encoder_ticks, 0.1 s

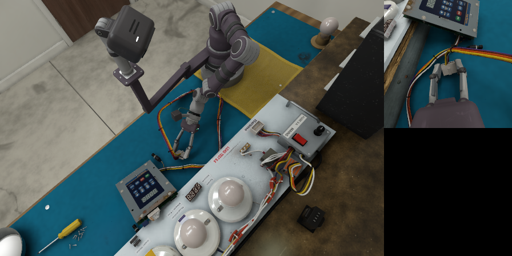R joints 26 75 -42 113 -1 -46 50, 141 -350 895, 24 -79 -56, -96 -29 0, 31. Camera 410 -449 1575, -40 24 -89, 69 72 -12
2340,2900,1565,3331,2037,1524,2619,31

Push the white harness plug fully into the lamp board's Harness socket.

2333,2908,1588,3354,2076,1500,2648,20
